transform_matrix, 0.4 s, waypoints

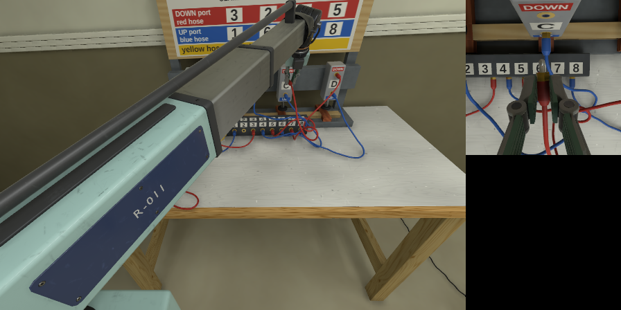R 868 -425 254, 42 1 -91, 2 -100 -1, 13. Base. Camera 27 -236 563, 78 4 -62, 2 -100 -5
matrix: 0.908 0.017 0.419 0.868 0.013 -1.000 0.012 -0.425 0.419 -0.005 -0.908 0.254; gripper: 0.013
base: 0.000 0.000 0.000

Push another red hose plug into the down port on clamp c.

matrix: 0.905 -0.008 0.425 0.899 -0.007 -1.000 -0.004 -0.427 0.425 0.001 -0.905 0.253; gripper: 0.000
